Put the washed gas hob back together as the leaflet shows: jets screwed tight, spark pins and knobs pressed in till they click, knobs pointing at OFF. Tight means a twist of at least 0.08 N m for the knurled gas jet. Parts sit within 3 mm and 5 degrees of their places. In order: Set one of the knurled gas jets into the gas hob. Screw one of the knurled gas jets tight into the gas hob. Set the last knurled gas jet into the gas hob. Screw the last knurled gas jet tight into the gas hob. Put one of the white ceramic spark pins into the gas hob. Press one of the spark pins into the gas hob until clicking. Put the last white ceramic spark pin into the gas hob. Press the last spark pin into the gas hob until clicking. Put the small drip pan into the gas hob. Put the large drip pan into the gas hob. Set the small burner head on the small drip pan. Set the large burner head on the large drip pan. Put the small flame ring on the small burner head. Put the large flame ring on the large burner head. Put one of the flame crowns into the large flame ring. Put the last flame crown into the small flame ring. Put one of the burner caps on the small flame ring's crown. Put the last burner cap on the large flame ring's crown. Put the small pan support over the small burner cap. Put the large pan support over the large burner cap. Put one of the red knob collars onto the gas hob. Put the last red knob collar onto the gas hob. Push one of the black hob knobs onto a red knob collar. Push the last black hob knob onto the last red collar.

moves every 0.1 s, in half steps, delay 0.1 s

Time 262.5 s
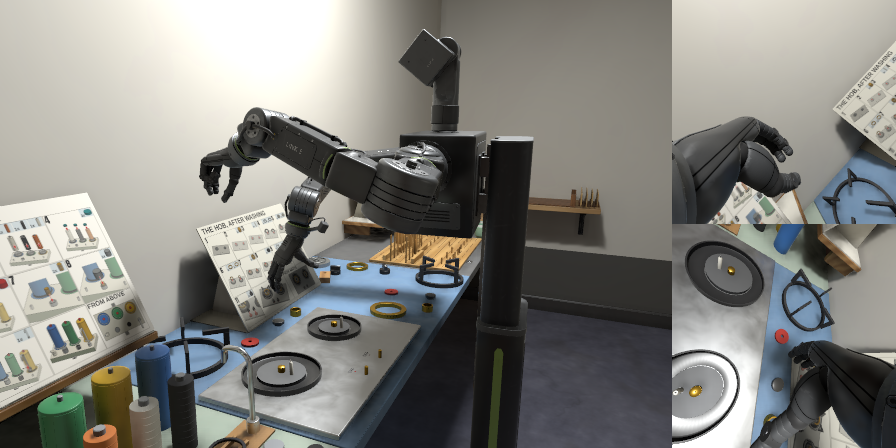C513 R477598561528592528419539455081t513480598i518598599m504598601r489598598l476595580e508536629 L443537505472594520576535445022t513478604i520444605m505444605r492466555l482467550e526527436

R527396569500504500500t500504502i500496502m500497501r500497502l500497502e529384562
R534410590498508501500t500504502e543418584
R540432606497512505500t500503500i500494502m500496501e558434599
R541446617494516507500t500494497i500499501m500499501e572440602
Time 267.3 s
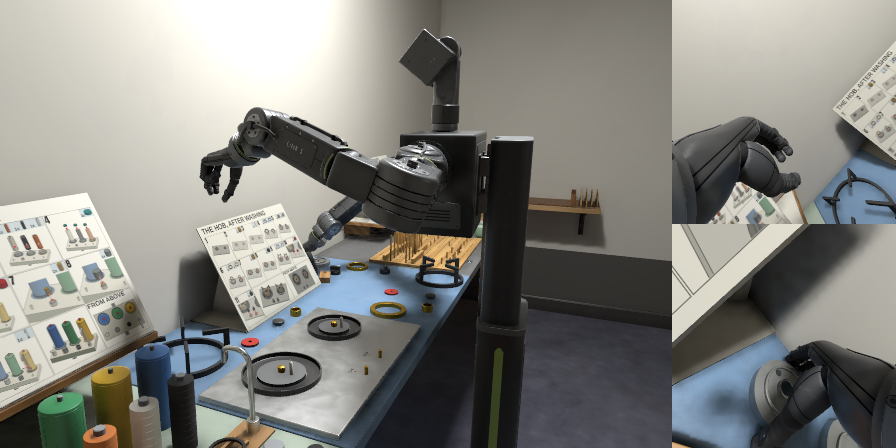C513 R471634678499600500402499519081t513486601i518592602m504593604r489594601l476591584e554545679 L443537505472594520576535445022t513478604i520444605m505444605r492466555l482467550e527527436

Rt500502501i500497501m500497501r500495501l500495503
Rt500504502i500495502m500494501r500493501l501494504
Rr500494501
Rt500503502m500496501r500495501l500496502
Rt500503502i500499501m500494501r500494500l500496502
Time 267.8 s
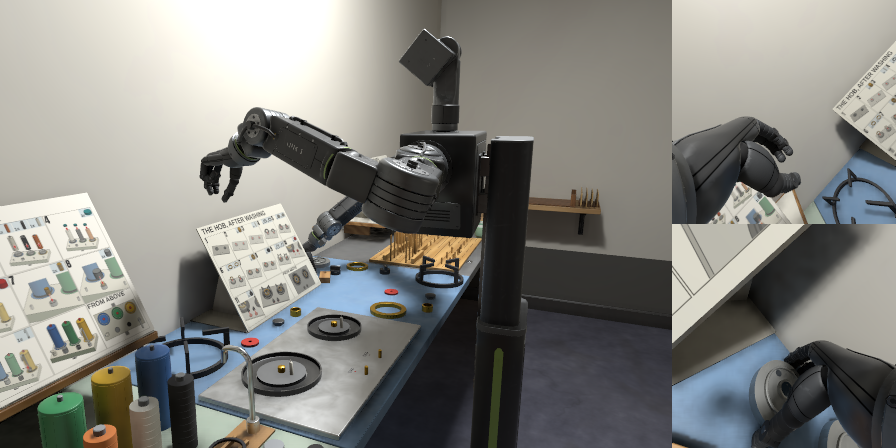C513 R471634678499600500402499519081t513489603i518588604m504588605r490587602l477584588e554545679 L443537505472594520576535445022t513478604i520444605m505444605r492466555l482467550e527527436

Rt500503501i500497501m500494500
Rt500503501i500492501r500495500l500498501
Rt500505501i500495501m499500500r500494500l500497501
Rt500503501i500495500r500494500l500497501
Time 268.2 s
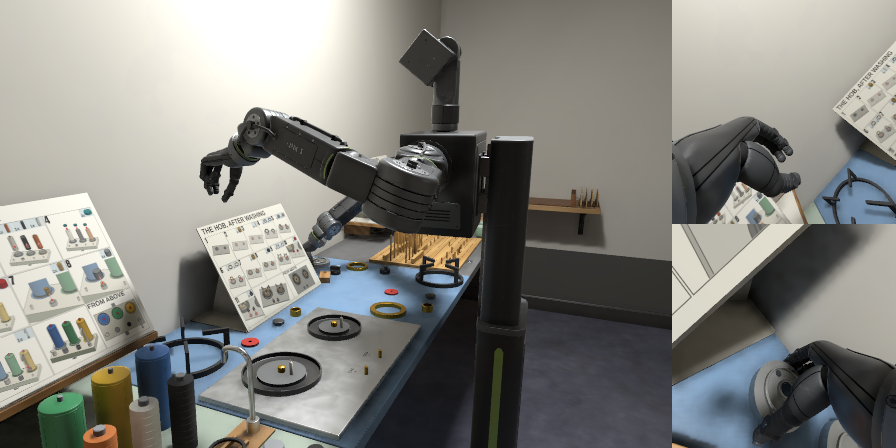C513 R471634678499600500402499519078t513492604i518582605m504583605r490580602l477580590e554545679 L443537505472594520576535445022t513478604i520444605m505444605r492466555l482467550e527527436

Rt500506501i499500500m500498500r500498500
Rt500510502i500497501m500496500
Rt500515503i500495501m500495500r500498500
Ri500493501
Rt499513502
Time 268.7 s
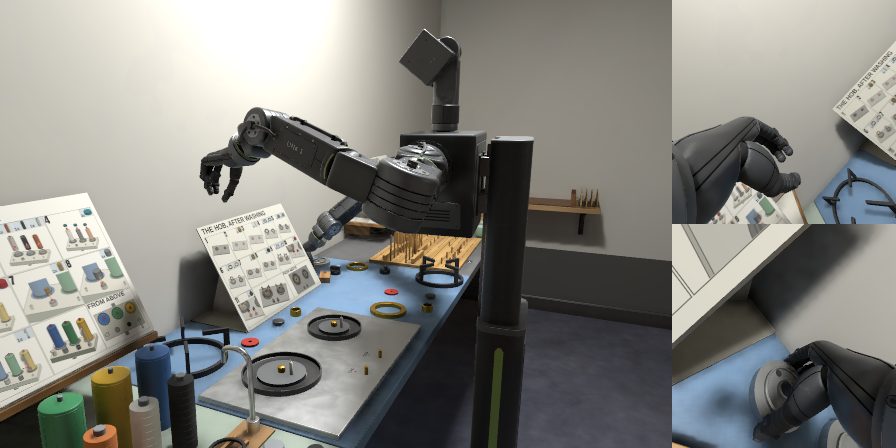C513 R471634678499600500402499519076t513494605i518582606m503583605r489579602l477578590e554545679 L443537505472594520576535445022t513478604i520444605m505444605r492466555l482467550e527527436

hold
Rr501497501
Rm500495500
hold
R502498499
R502490499t498513502r500498500
R502478499
R502462501
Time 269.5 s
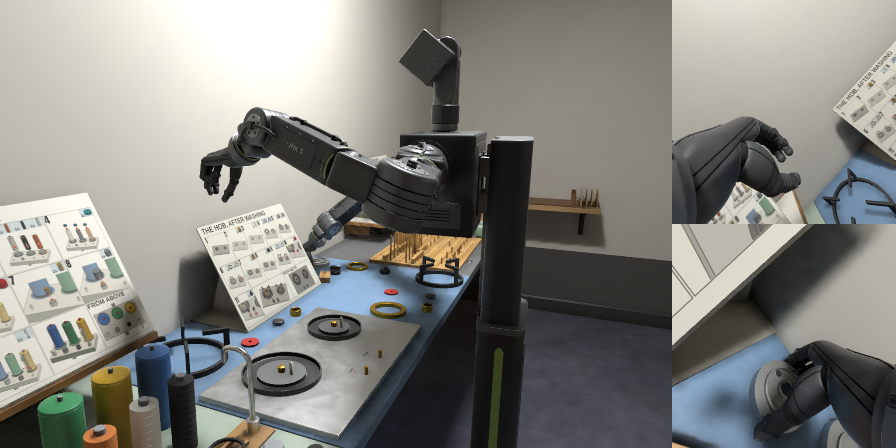C513 R471633678499600500402499519075t513494605i518582605m503583605r489579602l477578590e555544679 L443537505472594520576535445022t513478604i520444605m505444605r492466555l482467550e527527436

R502454501
R502462501
hold
Rt500512502
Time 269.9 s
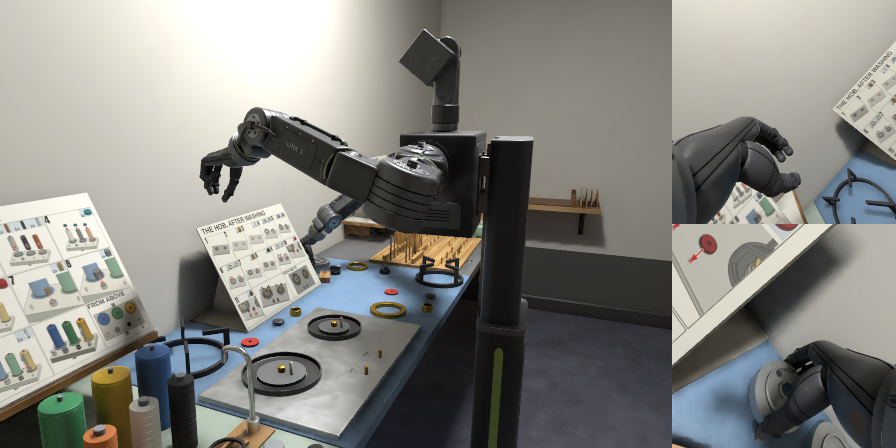C513 R471627678499600501402498519075t512494604i518582605m503583605r489579602l477578590e557541681 L443537505472594520576535445022t513478604i520444605m505444605r492466555l482467550e527527436

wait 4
R502498499
hold
hold
R502472499
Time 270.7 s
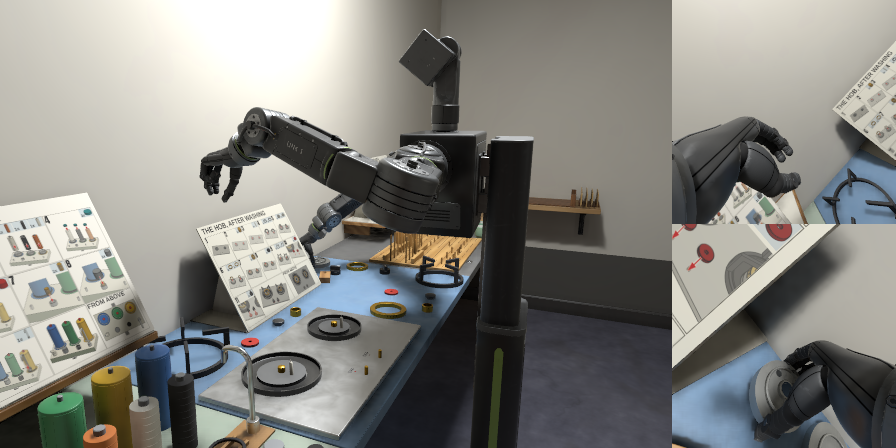C513 R471626678499600500402499519075t512494604i518582605m503583605r489579602l477578590e557541681 L443537505472594520576535445022t513478604i520444605m505444605r492466555l482467550e527527436

R502442499
R502406499e523446515
R505384497e525438515
R507372496e531436515
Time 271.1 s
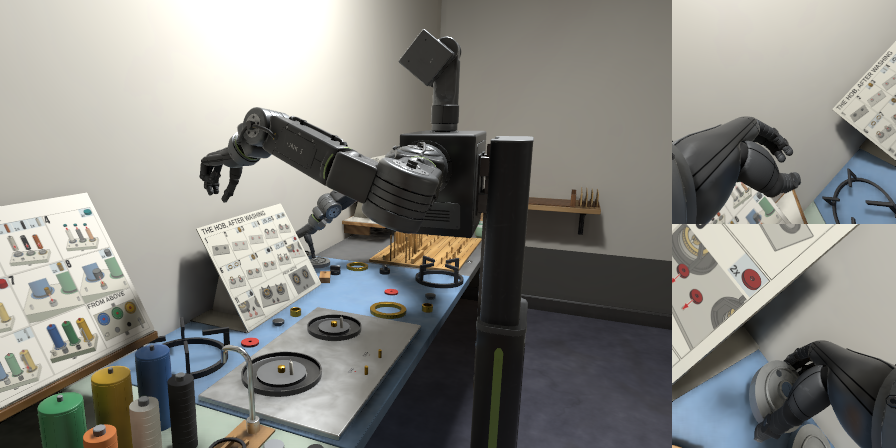C513 R471613678498600501402498519075t512494604i518582605m503583605r489579602l477578590e560533683 L443537505472594520576535445022t513478604i520444605m505444605r492466555l482467550e527527436

R512368493e541440511
R522370487
R530374481498498499500
R535392478498490499500
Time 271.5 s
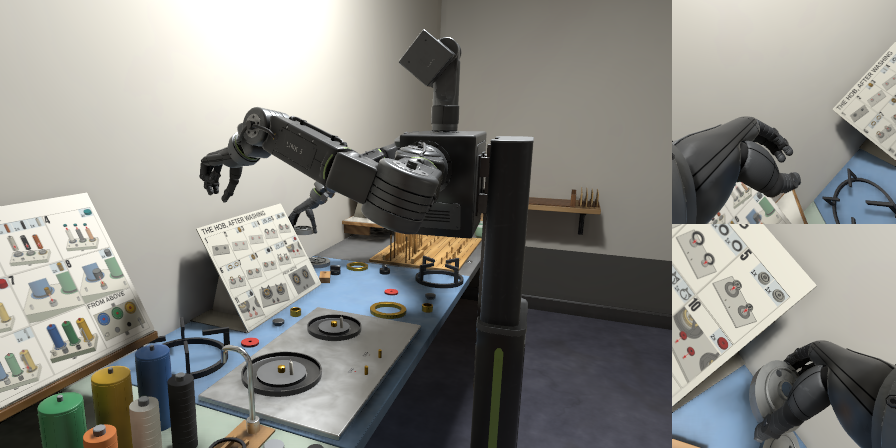C513 R474593677498600501402498519075t512494605i518582605m503583605r489579602l477578590e566525685 L443537505472594520576535445022t513478604i520444605m505444605r492466555l482467550e526528436

R537414477500478500500
R537436477501468498500
R538450475501460498500
R540460474501456498500
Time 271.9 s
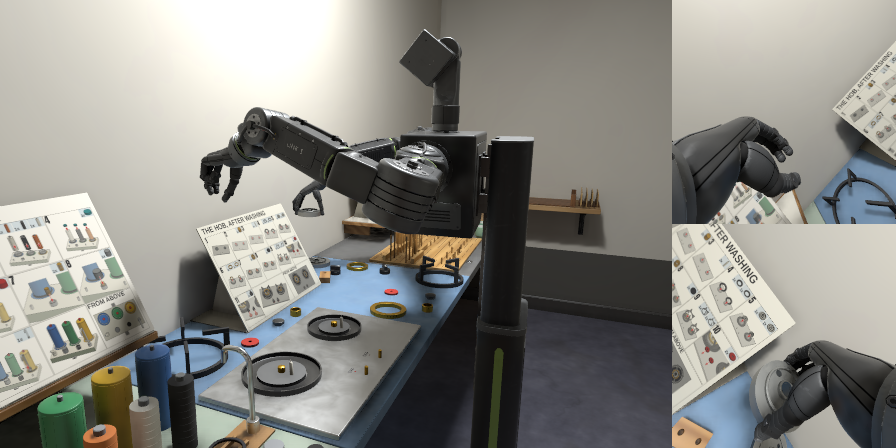C513 R481577672498600501400498502075t512494605i518582605m503583605r489579602l477578590e577521686 L443537505472594520576535445022t513478604i520444605m505444605r492466555l482467550e526527436

R545466473500454500500
R550472470498454499500t501511502i499493501m500495501
R553476467498454499500
R554482461500454500500
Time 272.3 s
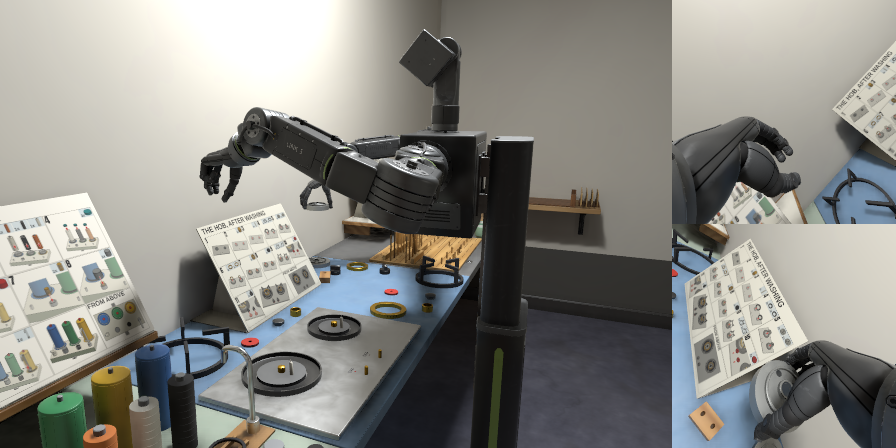C513 R489572667498600500403498475075t513494605i517582605m503583605r489579602l477578590e585522686 L443537505472594520576535445022t513478604i520444605m505444605r492466555l482467550e526527436

R554486454500454500500
R553490448500454500500
R549490441498454499500
R545494432499454498500t498512502r501498500
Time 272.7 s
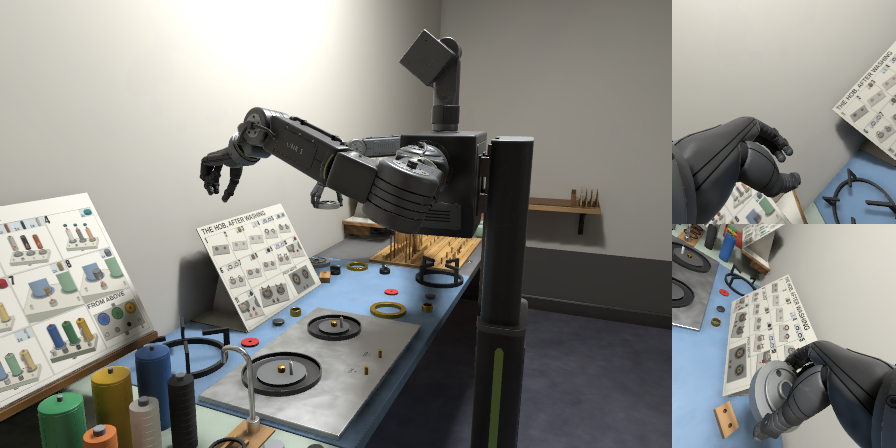C513 R497570659498600500412498452075t514494605i517582605m503582606r489579602l477578590e589523686 L443537505472594520576535445022t513478604i520444605m505444605r492466555l482467550e526527437

R539494424499454498500
R533496416501454498500e487488501
R529498408500454500500
R525500399500454500500
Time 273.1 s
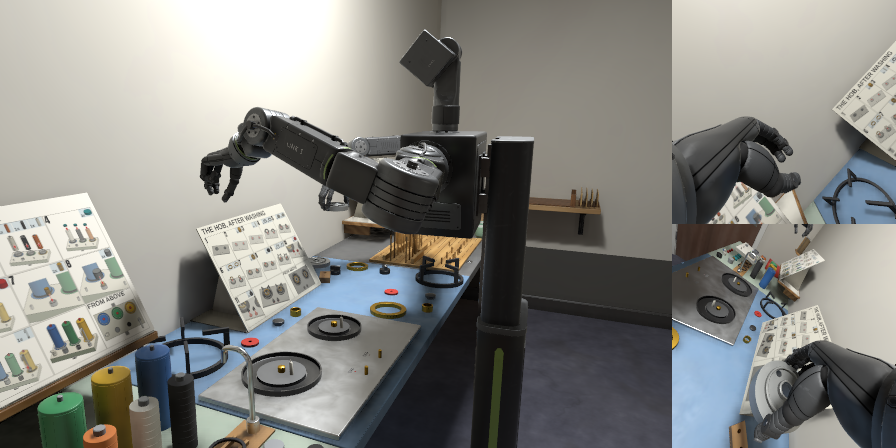C513 R504569644498600500432499427075t512494604i517582606m503582606r490579602l477578590e589522686 L443537505472594520576535445022t513478604i520444605m505444605r492466555l482467550e526528437

R521502392498454499500
R515502384498454499500
R511504376498454499500
R506506371500456500500
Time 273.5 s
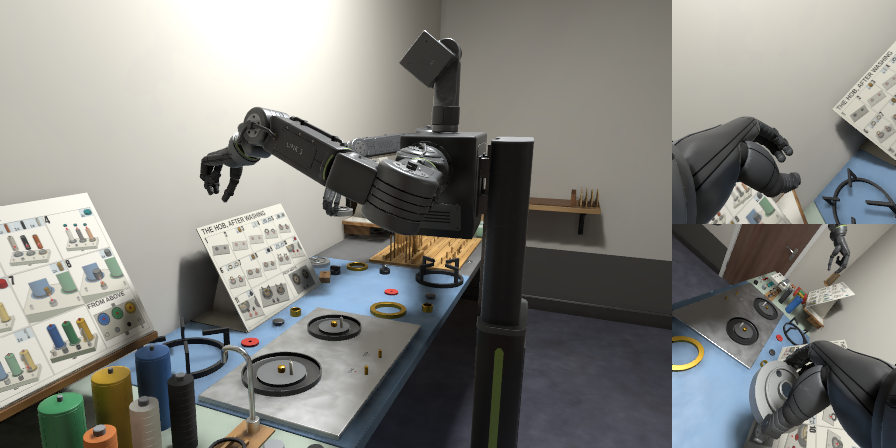C513 R506570624498600500455499411075t512494604i517582606m503582606r490579602l477578590e577520686 L443537505472594520576535445022t513478604i520444605m505444605r492466555l482467550e526528437

R501508368499458502500e382476478
R497508367498458501500e371476465
R497508367498460499500e364478451
R496512368498458499500e363488438
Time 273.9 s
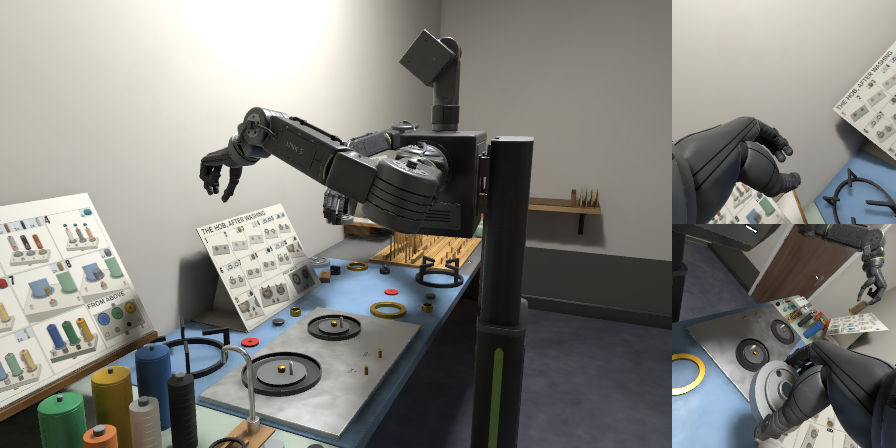C513 R506571603498600500476499403075t512494604i517582606m503582606r490579602l477578590e561516683 L443537505472594520576535445022t513478604i520444605m505444605r492466555l482467550e526527437

R495516372498458501500e370498430
R495520381498456501500
R496526391498456501500
R497532404498456501500
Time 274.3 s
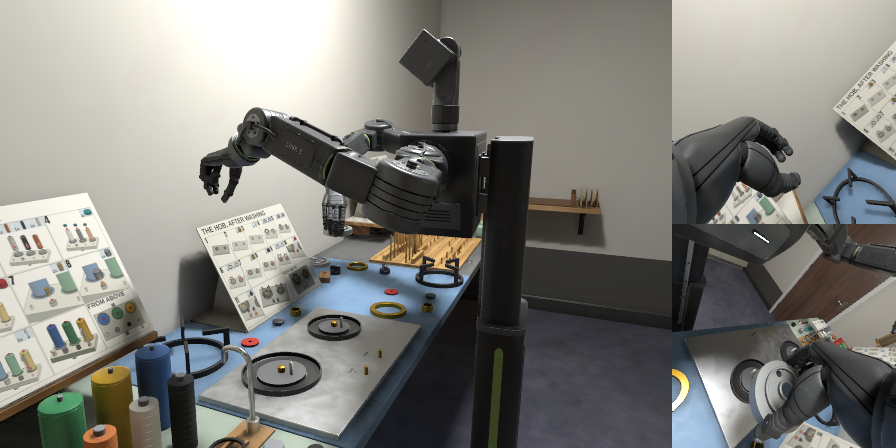C513 R504575579499600499506499400075t512494604i517582606m503582606r490579602l477578590e533516668 L443537505472594520576535445022t513478604i520444605m505444605r492466555l482467550e526527436

R497540412498458501500
R497556412498470501500e426540420
R497576412e434540416
R498598425e446548425
